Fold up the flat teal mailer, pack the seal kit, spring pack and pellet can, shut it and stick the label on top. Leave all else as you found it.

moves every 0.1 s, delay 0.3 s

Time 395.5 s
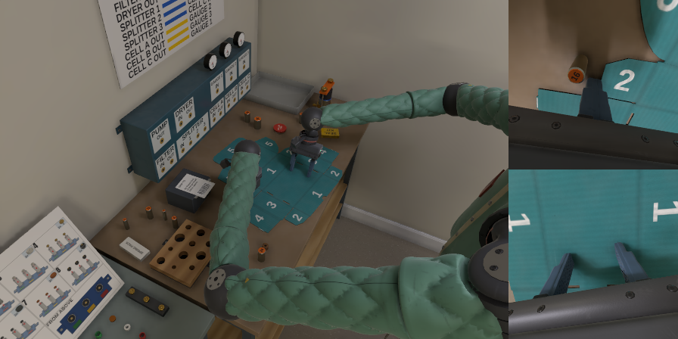C544 R547762518485595472412500547060e679688533 L496763484499600499560501580000e489700359

L510484510
L511487512
L512490513
L513497514503500498500
L513501515504500497500e508503512
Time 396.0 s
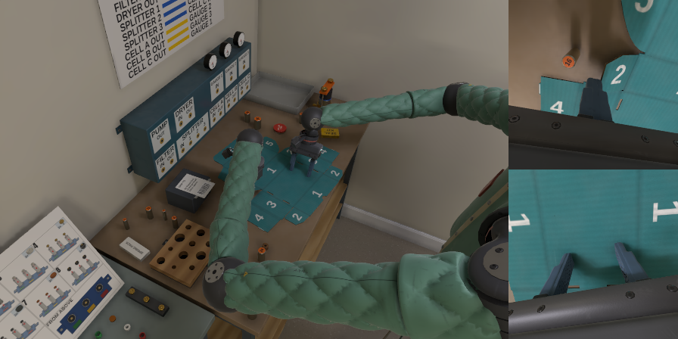C544 R547762518485595473412500548060e679688533 L498754488499600499560501580000e488697362

L511503514504500497500e507503511
L511503514505500497500
L511505514506500496500
L511506513507500495500
L510509511507500495500
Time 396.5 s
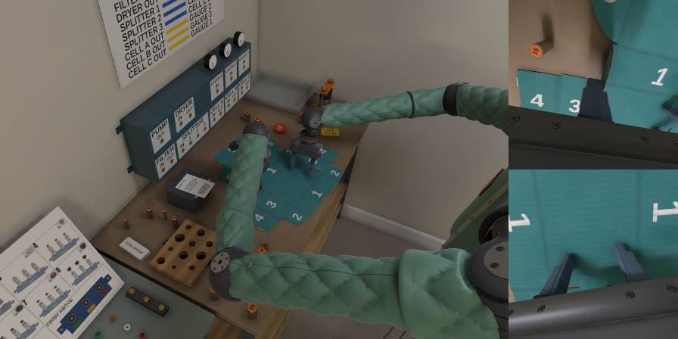C544 R547762518485595472412500548060e679688533 L505752496502600503561496579000e491697368

L508511510506500496500
L506512507504500497500
L504512504503500498500
L502509502
L501506501
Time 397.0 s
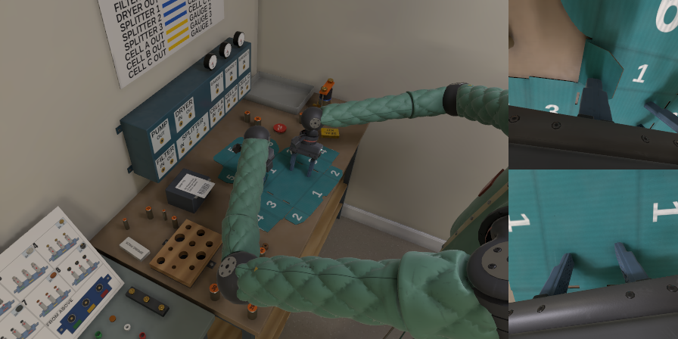C544 R547762518485595473412500548060e679688533 L510757503511598514560482578000e496703369

hold
L500498499
L499486499499500501500
L499472498497500502500
L501460492496500503500e489480507
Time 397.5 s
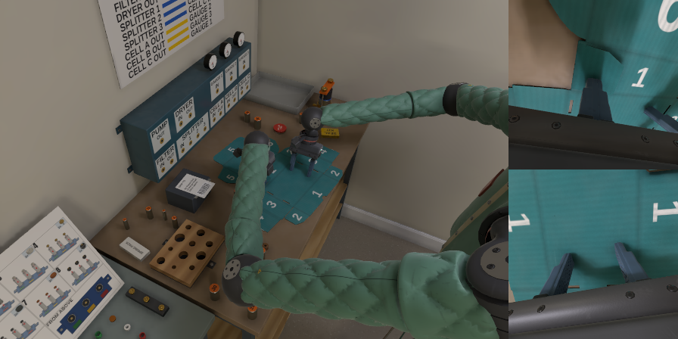C544 R547762518485595473412500548060e679688533 L511762504513598517559479578000e498705369

L504456483495500504500
L512470466495500503500
L520488451496500503500
L525498444496500502500
L525499445496500502500e493508467
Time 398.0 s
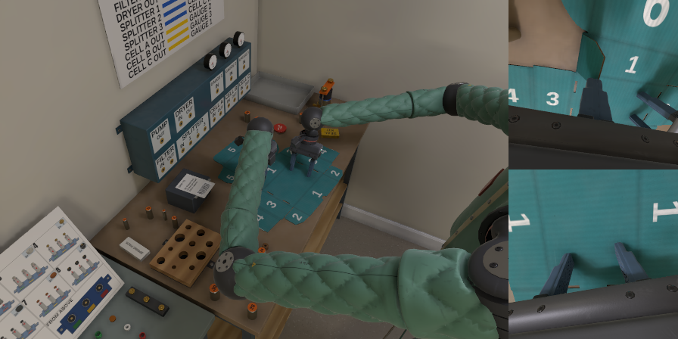C544 R547762518485595473412500548060e679688533 L512746501508599511560486579000e493698369

L526501444496500502500e493506467
L525503444496500502500
L522510451496500502500
L519519459496500502500
L511529477
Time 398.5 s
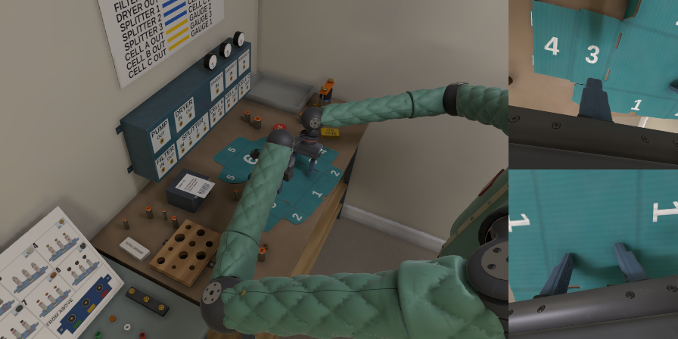C544 R547762518485595473412500548060e679688533 L524743473503600505560495580000e487702350

L504535492
L500533498
L499524499e504506499
L500516499e502503500
L500509499
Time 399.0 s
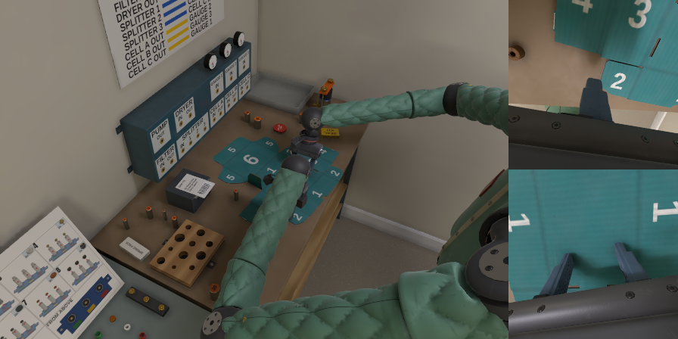C544 R547762518485595473412500548060e679688533 L531756456500600500560500580000e489709338

L503504503
L506501507
hold
L503500503
L502494502
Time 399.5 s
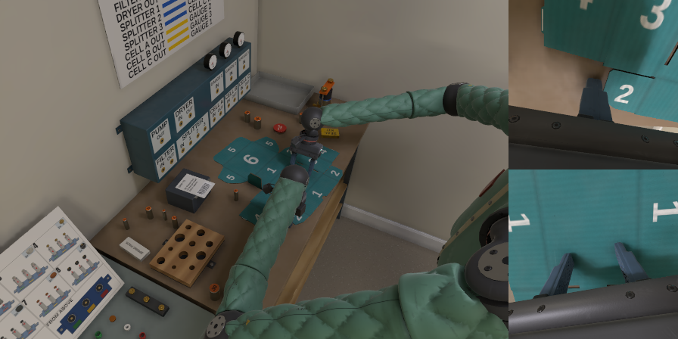C544 R547762518485595473412500548060e679688533 L531764456500600500560500580000e490711337

L503487503
L504481505
L506481507
L507482509
L508485510
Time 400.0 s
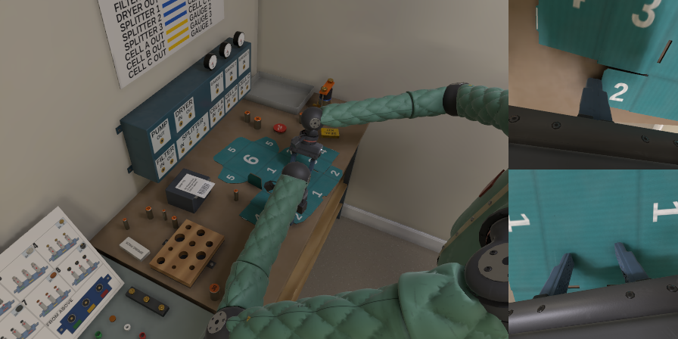C544 R547762518485595473412500548060e679688533 L533762457499600499560501580000e490710339

L509487512
L511490514
L512496516503500498500e505501514
L512502516504500497500e506503510
L511502514505500497500
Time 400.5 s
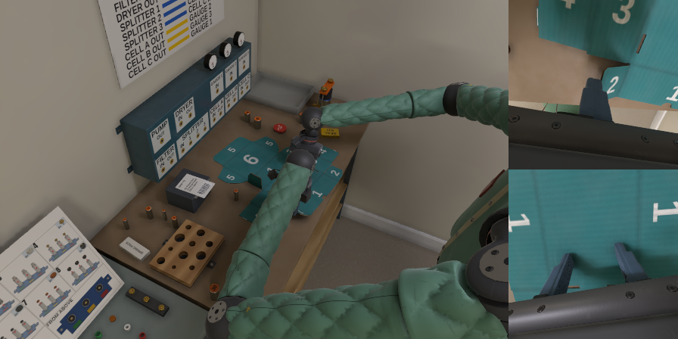C544 R547762518485595473412500547060e679688533 L536753461499600499560501580000e490708345

R501509496 L511503514505500497500
L511505514506500496500
L511507514507500495500
L510509511507500495500
L508511509506500496500
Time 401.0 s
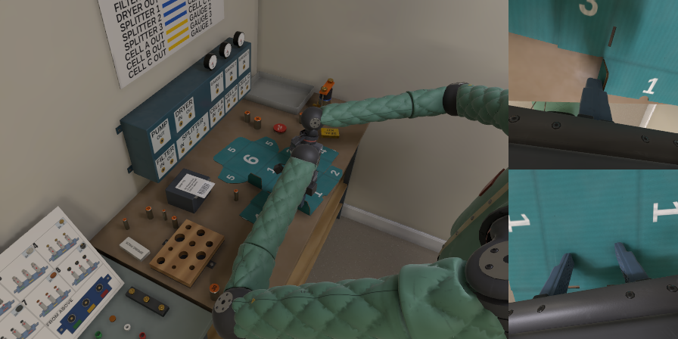C544 R547762518485595473412500547060e679688533 L542753470504600505560494580000e494710350

L506512507504500497500
L504511504503500498500
L502506502
hold
hold
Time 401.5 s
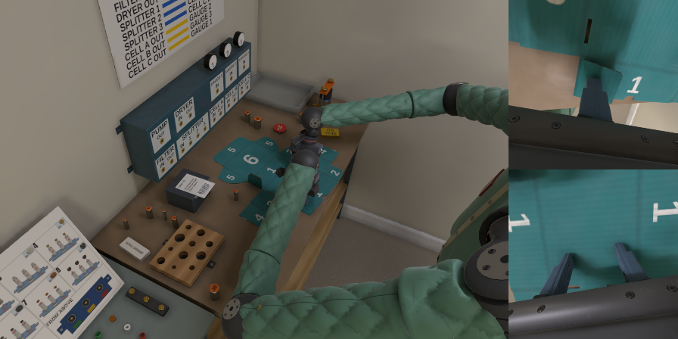C544 R547762518485595473412500547060e679688533 L547759476512598515559480578000e498716349

hold
L501502499
L501504500
hold
L500498499
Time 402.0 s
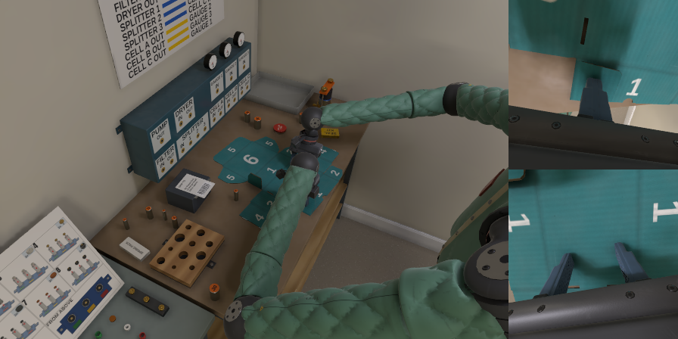C544 R547762518485595473412500547060e679688533 L547761477513598517559479578000e499717349

L498487501
L496476503502501499540e492490506
L493473507504506500540
L491476509504512502540
L492484510505520503540
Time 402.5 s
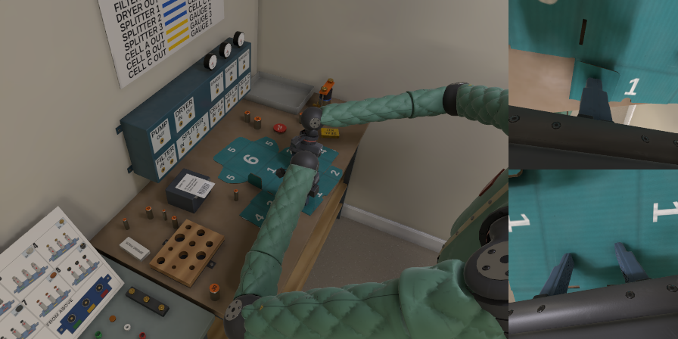C544 R547762518485595473412500547060e679688533 L547758478513598517559478578000e499717349

R501508496 L493493509505525505537
R501500496 L494498508505527506500
R500489497500500500460 L493499509506528506500
R499470501500500500460 L494500509506527505500
R500456507500503500460 L493499509506528506500
